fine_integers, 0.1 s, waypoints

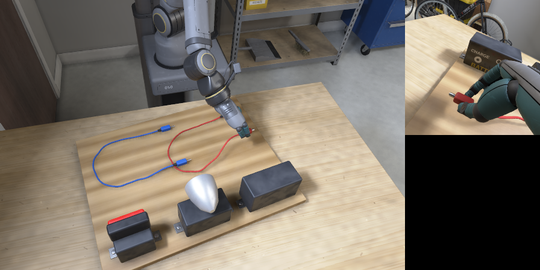R 529 109 75, -5 45 -89, 100 8 -2, 3, tips 13 28 104, 14 49 105, 5 37 56. Base. Camera 1035 -146 718, -62 17 -77, 24 97 2
52907,10941,7474,-18721,-20254,-4264,274,1311,2770,10439,1353,4924,10511,547,3683,5560,0,0,0

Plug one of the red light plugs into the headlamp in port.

52592,8436,9848,-20985,-18160,-4612,0,1341,3407,10273,1436,4418,10410,539,3675,5624,89,-65,0
